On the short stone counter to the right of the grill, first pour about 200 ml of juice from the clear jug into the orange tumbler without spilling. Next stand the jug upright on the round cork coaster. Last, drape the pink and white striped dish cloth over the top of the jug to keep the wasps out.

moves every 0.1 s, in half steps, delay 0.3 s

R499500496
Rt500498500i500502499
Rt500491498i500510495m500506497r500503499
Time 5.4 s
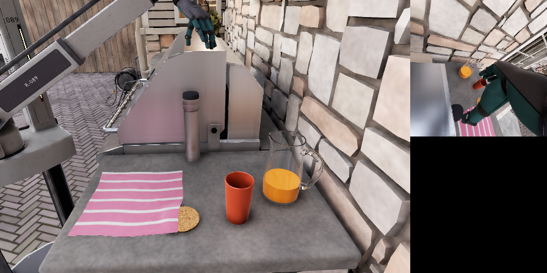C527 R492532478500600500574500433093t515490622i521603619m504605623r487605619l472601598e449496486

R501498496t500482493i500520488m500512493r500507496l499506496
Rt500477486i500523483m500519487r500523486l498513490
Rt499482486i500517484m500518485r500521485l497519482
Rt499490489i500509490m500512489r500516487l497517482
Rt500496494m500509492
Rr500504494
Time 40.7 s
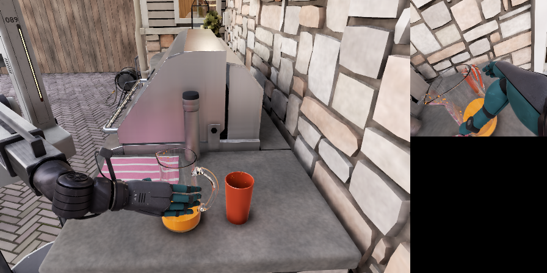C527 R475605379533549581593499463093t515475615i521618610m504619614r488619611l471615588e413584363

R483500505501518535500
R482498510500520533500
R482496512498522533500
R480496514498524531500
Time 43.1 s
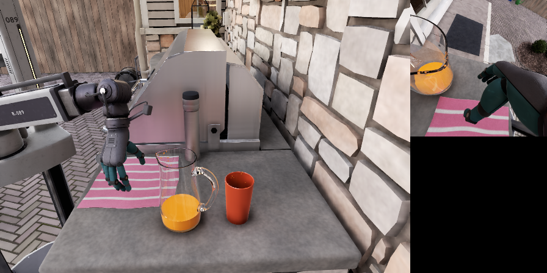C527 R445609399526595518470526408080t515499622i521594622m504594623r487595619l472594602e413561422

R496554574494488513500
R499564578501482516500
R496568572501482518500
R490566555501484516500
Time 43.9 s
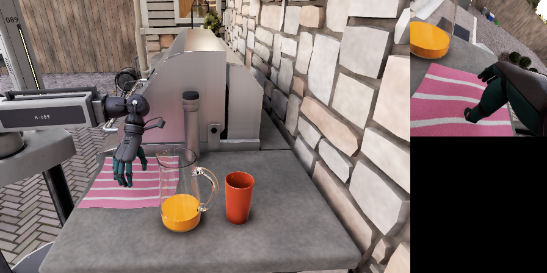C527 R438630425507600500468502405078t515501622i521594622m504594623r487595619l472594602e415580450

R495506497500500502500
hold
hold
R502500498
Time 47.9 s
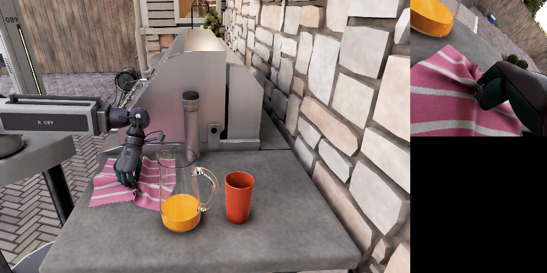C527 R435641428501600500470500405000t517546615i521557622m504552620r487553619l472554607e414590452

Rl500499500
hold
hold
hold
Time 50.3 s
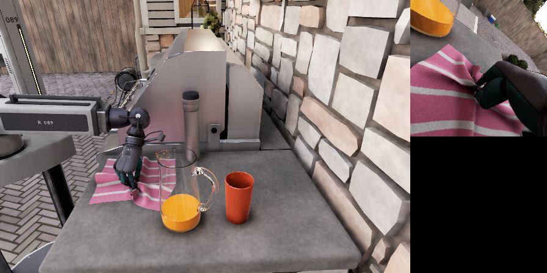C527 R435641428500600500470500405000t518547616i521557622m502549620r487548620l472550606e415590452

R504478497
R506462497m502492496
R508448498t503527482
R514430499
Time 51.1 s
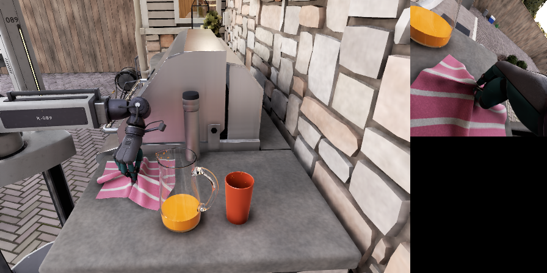C527 R436630428501600500470500405000t518547616i522558622m503548620r487548620l472550606e416580452

R535410499497492493500m502492496
R538410499496492491500
R542412498498492490500
R546414497498490492500
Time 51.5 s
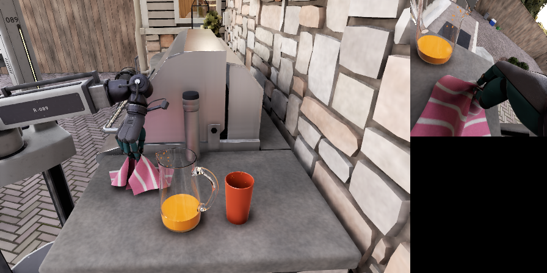C527 R442611429504600500472501404000t518547616i522558622m503548620r487548620l472550606e420565453

R548416497498490492500
R552418496498492492500
R556420493498492492500m499490494
R562424492499494496500
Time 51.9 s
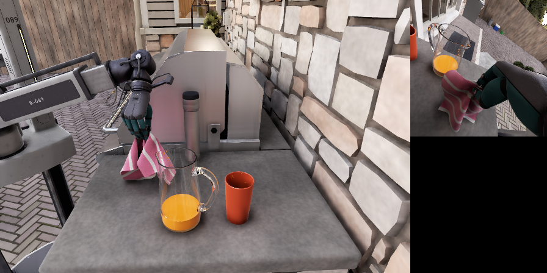C527 R451592429510599498479501402000t520547616i522558622m506549622r487548620l472550606e424550454

R567428489500496498500
R571438486
R571448486500498498500
R566462485
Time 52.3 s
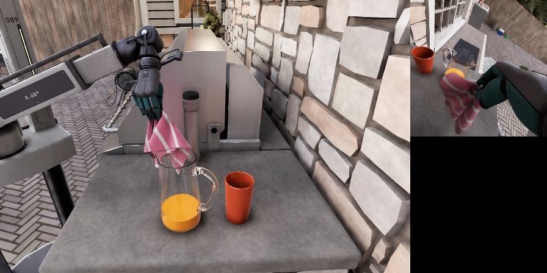C527 R463575429515599498484501401000t519547616i522558622m504547621r487548620l472550606e433535454

R556474485
R544484485m501495497
R530490488
R517496493t503528482i497470485
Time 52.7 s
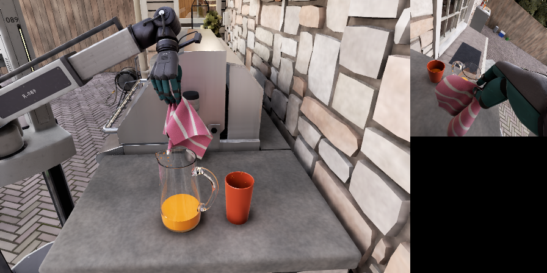C527 R477564427515599498485500401000t519547616i522558622m504545619r487548620l472550606e448525453

hold
hold
hold
Rt502527481
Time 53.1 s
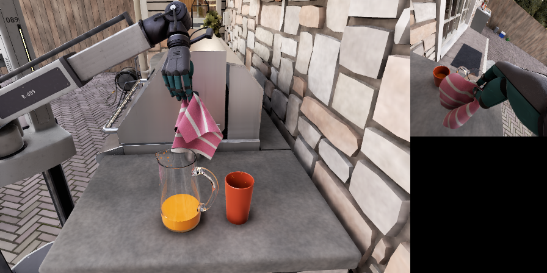C527 R485561425515599498485500401000t519547616i522558622m504545619r487548620l472550606e455522451

Rm501496498
hold
hold
hold
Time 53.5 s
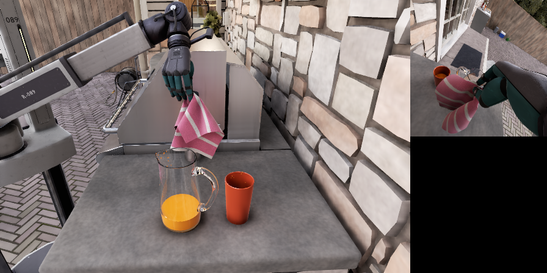C527 R485561425515599498485500401000t519548617i522559622m504544619r487548620l472550606e455522451

hold
hold
hold
hold
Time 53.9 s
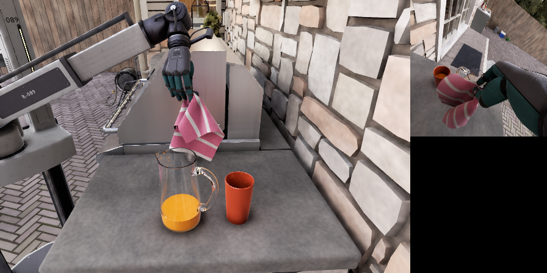C527 R485561425515599498485500401000t519548617i522559622m504544619r487548620l472550606e455522451

hold
hold
hold
hold
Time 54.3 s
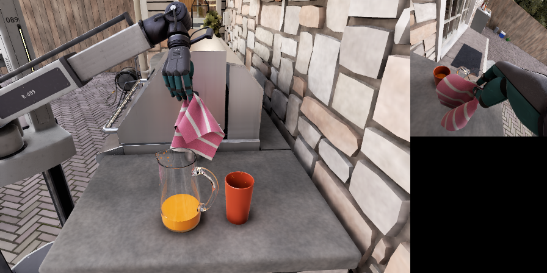C527 R485561425515599498485500401000t519548617i522559622m504544619r487548620l472550606e455522451

hold
hold
hold
hold
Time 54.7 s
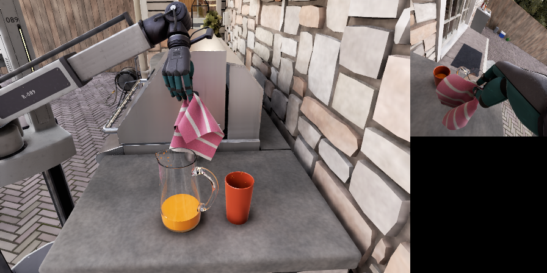C527 R485561425515599498485500401000t519548617i522559622m504544619r487548620l472550606e455522451

hold
hold
hold
hold
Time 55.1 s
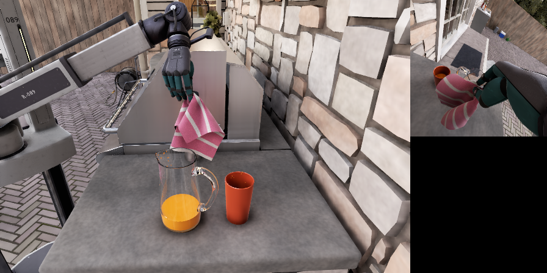C527 R485561425515599498485500401000t519548617i522559622m504544619r487548620l472550606e455522451

hold
hold
hold
hold
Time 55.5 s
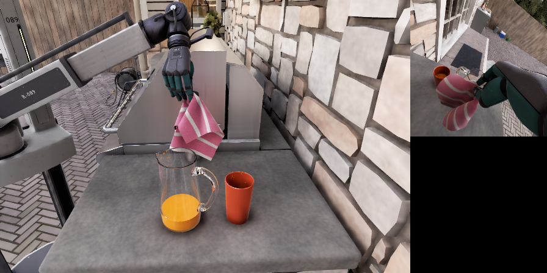C527 R485561425515599498485500401000t519548617i522559622m504544619r487548620l472550606e455522451

hold
R498494488498500500500
R496488478494500501500
R494484467491500504500
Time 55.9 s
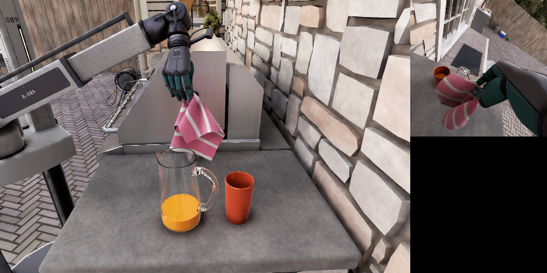C527 R485561425515599498485500401000t519548617i522559622m504544619r487548620l472550606e455522451

R494484458489500504500
R492484449487500505500
R491486441483500505500
R488490439483500505500
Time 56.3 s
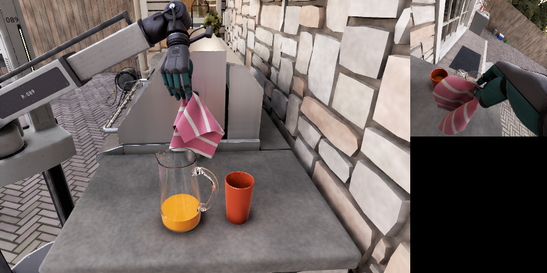C527 R484559421514599494486496401000t519548617i522559622m504543619r487548620l472550606e454522450

R488492439482502503500
R490494437482502503500
R490496439485500505500
R490500439487500505500i496468485
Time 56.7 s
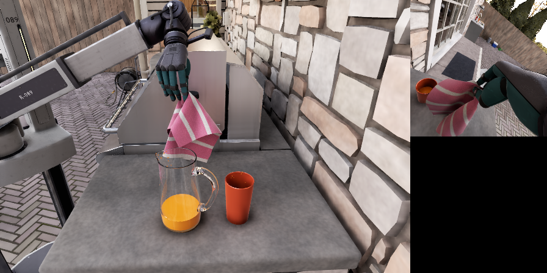C527 R482556410510598483486485402000t519548617i522559622m504543619r487548620l472550606e454522444

R490500439486500503500
R491500441488500502500
R492500447492502502500m501496498
R492502457494502501500
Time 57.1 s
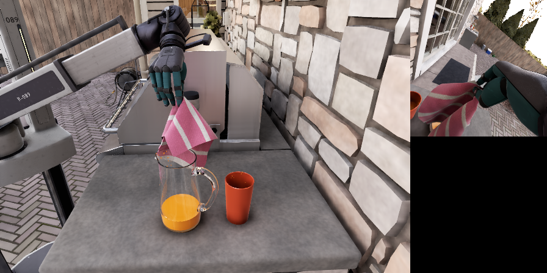C527 R480555397507596472486474405000t519548617i522559622m504543619r487548620l472550606e453525437

R496502468496500501500
R497500484m500495497
R498500492m500494496
R499500496
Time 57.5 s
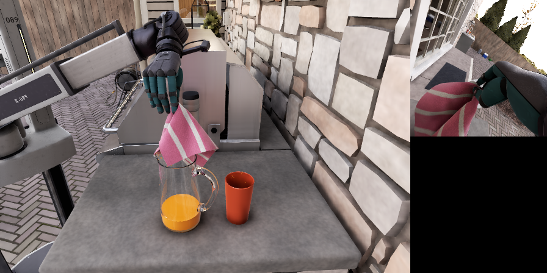C527 R478555386506594466486467407000t520548617i523558622m505544620r487548620l472550606e452528430

hold
hold
hold
hold
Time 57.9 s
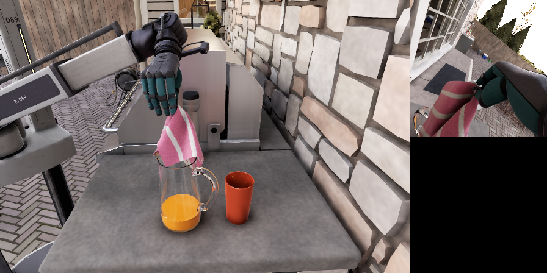C527 R478556384505594465486466407000t520548617i523558622m505545620r487548620l472550606e452528429

hold
hold
hold
hold
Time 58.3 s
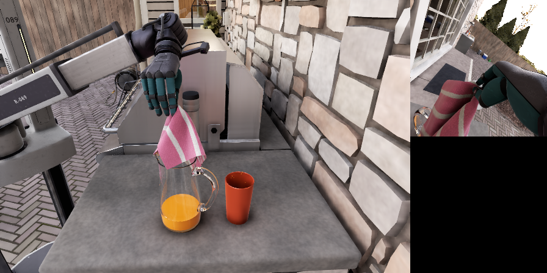C527 R478556384506594465486466407000t520548617i523558622m505545620r487548620l472550606e452528429

hold
hold
hold
hold
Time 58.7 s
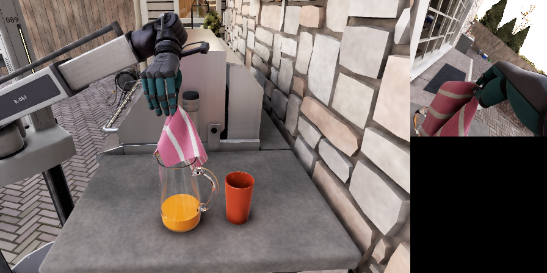C527 R478556384506594465486466407000t520548617i523558622m505545620r487548620l472550606e452528429

hold
hold
hold
hold
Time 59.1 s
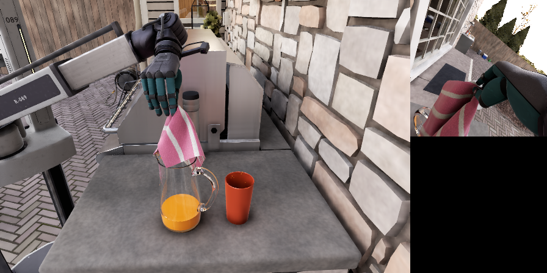C527 R478556384506594465486466407000t520548617i523558622m505545620r487548620l472550606e452528429

hold
hold
hold
hold
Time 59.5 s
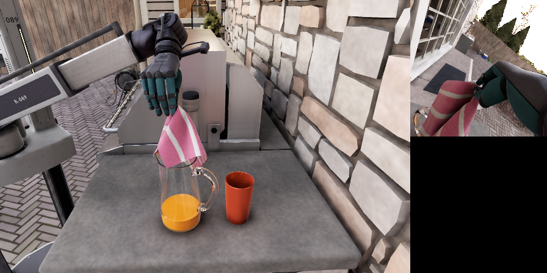C527 R478556384506594465486466407000t520548617i523558622m505545620r487548620l472550606e452528429

hold
hold
hold
R495504493
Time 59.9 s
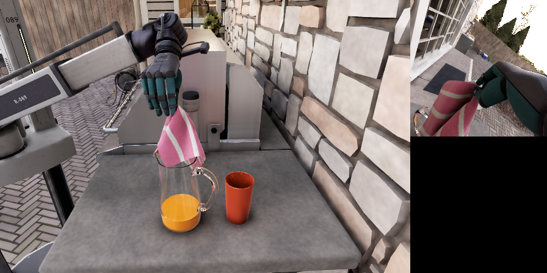C527 R478556384506594465486466407000t520548617i523558622m505545620r487548620l472550606e452528429

R487510486
R482518481
R479522478
R479526478
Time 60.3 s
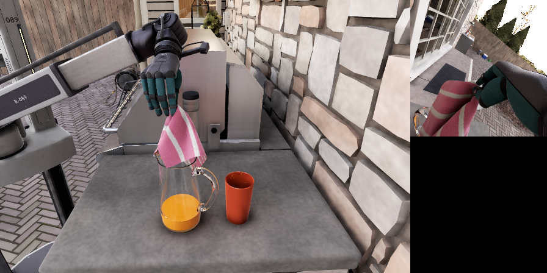C527 R477556384506594465486466407000t520548617i523558622m505545620r487548620l472550606e452528429

R480528479
R480530481
R482532483
R487536486
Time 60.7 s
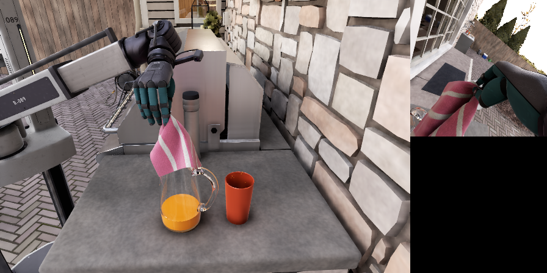C527 R473560380506594465486466407000t520548617i523558622m505545620r487548620l472550606e448532426

R492536489
R495530493
R497524494
R499514496
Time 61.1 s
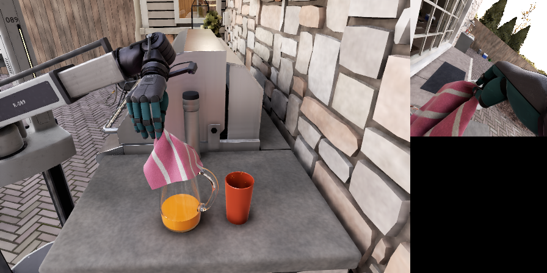C527 R470568377506594465486466407000t520548617i523558622m505545620r487548620l472550606e444539423

hold
hold
hold
hold
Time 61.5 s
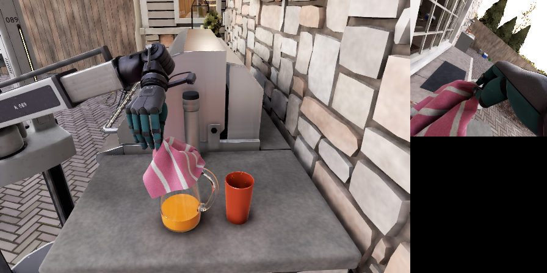C527 R469573376506594465486466407000t520548617i523558622m505545620r487548620l472550606e443543423

hold
hold
hold
R502510500500500502500
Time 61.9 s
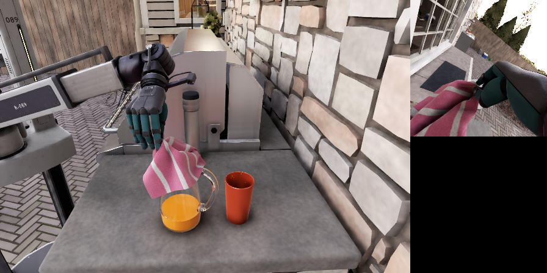C527 R469573376506594465486466407000t520548617i523558622m505545620r487548620l472550606e443543423

R505520503501502504500
R507528507501502506500
R510532510502502508500
R512532512502504510500
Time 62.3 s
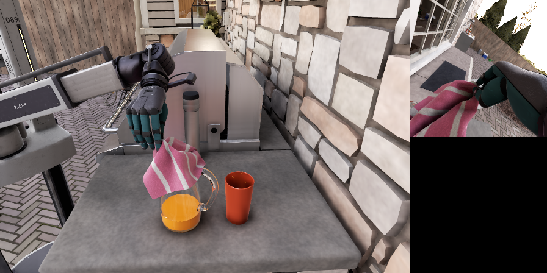C527 R469573376505594465486466407000t520548617i523558622m505545620r487548620l472550606e443544423

R515528515502504510500
R516526517502504512500
R516524519502504510500
R516518517502504508500
